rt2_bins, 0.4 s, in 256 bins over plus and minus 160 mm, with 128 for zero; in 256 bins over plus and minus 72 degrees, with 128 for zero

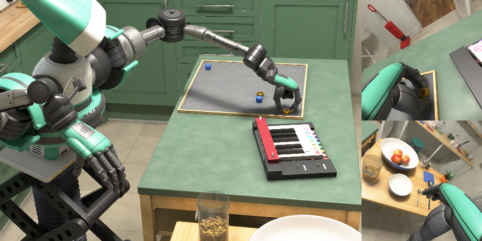R 402 -332 218, 1 0 -100, 100 1 1, 96, tips 15 -12 123, 21 106 124, 4 106 125, -13 107 122, -28 104 102. L 554 508 22, 1 0 -100, -79 -61 -1, 20, tips 15 -29 125, 24 -65 126, 6 -64 126, -10 -40 66, -22 -39 59. Base. Camera 1086 -1215 915, -42 78 -46, 89 45 -4

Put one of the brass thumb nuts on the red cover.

0 128 128 128 128 128 128 0 128 128 128 128 128 128 128 128 128 128 128 128 128 128 128 128 128 128 128 128 128 251 130 112 120 127 138 124 127 136 124 128 128 124 128 128 126 128 128 128
